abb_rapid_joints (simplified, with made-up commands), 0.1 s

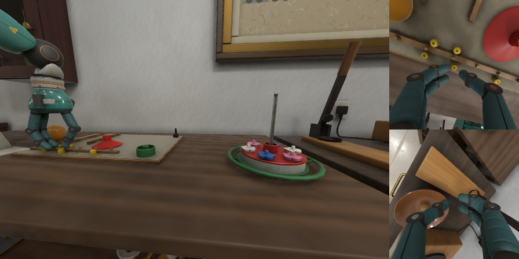R joints 131 66 -100 63 -56 68 134, 694 -243 160, 25 31 -92, 37 85 39, 15, tips 0 -17 145, 12 16 147, -12 16 147. L joints 84 137 -86 115 -67 63 -55, 276 568 42, -2 -1 -100, 66 -75 -1, 18, tips 0 18 146, 12 -17 147, -12 -17 147. Torso joints 366. Base. Head 31 10. Camera 172 48 145, 84 51 -17, 52 -85 0
T_ROB_R: MoveAbsJ [131.0,66.0,-100.5,63.1,-55.9,67.9,134.3], v10, fine, tool0;
T_ROB_R: g_MoveTo 15.4;
T_ROB_R: Set_thumb [0.0,-16.9,145.5];
T_ROB_R: Set_index [11.5,15.6,147.1];
T_ROB_R: Set_middle [-11.5,15.7,146.9];
T_ROB_L: MoveAbsJ [84.3,136.9,-86.1,114.6,-67.3,62.8,-55.2], v10, fine, tool0;
T_ROB_L: g_MoveTo 17.5;
T_ROB_L: Set_thumb [0.0,17.8,145.5];
T_ROB_L: Set_index [11.5,-17.0,146.6];
T_ROB_L: Set_middle [-11.5,-16.8,146.5];
Set_torso [366.0];
Set_base [0.0,0.0,0.0];
Set_head [31.3,9.9];

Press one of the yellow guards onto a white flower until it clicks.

T_ROB_R: g_MoveTo 15.3;
T_ROB_R: Set_thumb [0.0,-16.7,145.5];
T_ROB_R: Set_index [11.5,15.7,147.1];
T_ROB_R: Set_middle [-11.5,15.8,146.9];
T_ROB_L: MoveAbsJ [83.7,136.1,-87.4,114.7,-68.0,60.7,-54.9], v80, fine, tool0;
T_ROB_L: g_MoveTo 17.7;
T_ROB_L: Set_thumb [0.0,18.1,145.6];
T_ROB_L: Set_index [11.5,-16.6,147.2];
T_ROB_L: Set_middle [-11.5,-17.0,147.0];
Set_base [0.2,0.0,0.0];
Set_head [31.2,9.9];
